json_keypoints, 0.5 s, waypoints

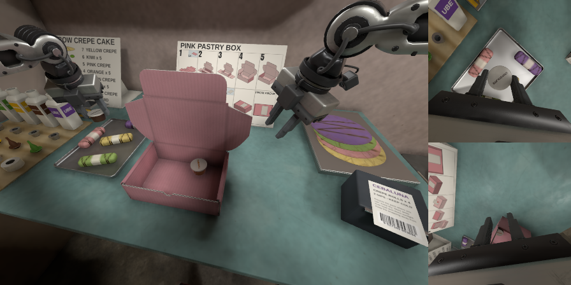R 461 -72 161, 17 25 -95, -76 -59 -29, 32. L 496 469 119, 28 14 -95, 45 -89 0, 48. Base. Camera 123 16 390, 74 14 -66, 18 -98 0
{"right": {"points": [440.3, -102.3, 275.1, 480.6, -56.8, 168.5, 441.1, -87.4, 153.3]}, "left": {"points": [462.7, 452.4, 233.3, 511.1, 438.3, 119.3, 480.6, 499.1, 119.1]}, "base": [0.0, 0.0, 0.000]}

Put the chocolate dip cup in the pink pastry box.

{"right": {"points": [440.2, -102.4, 275.2, 480.6, -56.8, 168.6, 441.2, -87.4, 153.3]}, "left": {"points": [353.7, 383.4, 236.1, 389.5, 362.4, 118.8, 363.6, 423.2, 118.6]}}
